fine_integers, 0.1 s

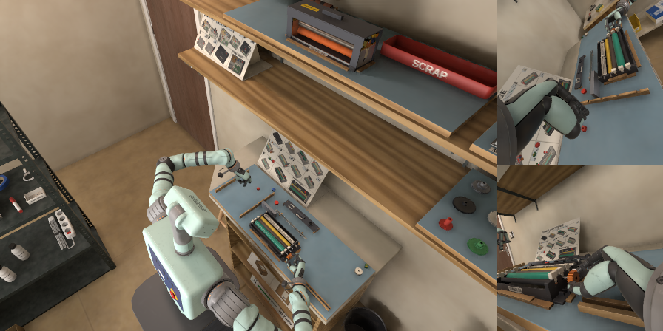R 442 -151 45, 14 92 -37, 94 0 35, 9, tips 13 25 104, 13 56 105, 5 37 53. L 496 255 151, 0 -1 -100, -58 82 -1, 0, tips 18 -37 68, 15 -39 104, 5 -36 63. Base. Camera -93 -564 1418, 40 53 -74, 78 -63 -3
44159,-15115,4455,-13763,-17424,-13090,941,1320,2467,10398,1329,5589,10469,523,3748,5329,49629,25476,15061,-9499,29925,-114,0,1770,-3684,6780,1492,-3863,10410,535,-3646,6286,0,0,0

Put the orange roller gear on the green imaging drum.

44241,-14915,4406,-13675,-17459,-13034,0,1391,3062,10255,1396,5004,10328,524,3756,5330,49626,25485,15065,-9500,29927,-129,0,1843,-3670,6841,1467,-3975,10513,535,-3615,6277,4,-9,1
